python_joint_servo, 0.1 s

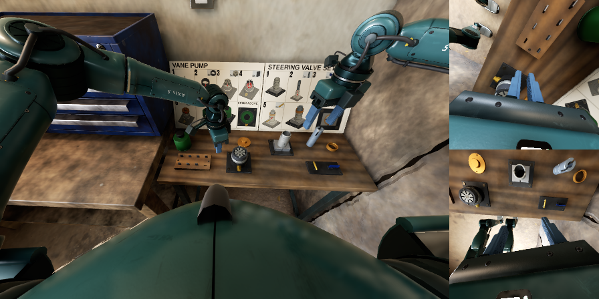R joints 118 61 -112 107 -76 88 -148, 430 -295 244, -1 1 -100, 21 -98 -1, 70. L joints 102 7 -123 83 -72 61 -6, 472 5 94, 0 -1 -100, 96 27 0, 14. Torso joints 429. Base. Head -3 51. Camera 105 -4 531, 63 -3 -77, -5 -100 0
right.servo_j([2.055, 1.063, -1.955, 1.876, -1.326, 1.543, -2.589])
right.gripper.move(0.070)
left.servo_j([1.786, 0.115, -2.140, 1.450, -1.257, 1.066, -0.105])
left.gripper.move(0.014)
torso.move(0.429)
base.move(0.000, 0.000, 0.000)
head.move(-0.046, 0.887)

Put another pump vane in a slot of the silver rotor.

right.servo_j([2.056, 1.063, -1.955, 1.875, -1.325, 1.544, -2.590])
left.servo_j([1.744, 0.189, -2.164, 1.458, -1.307, 1.046, -0.377])
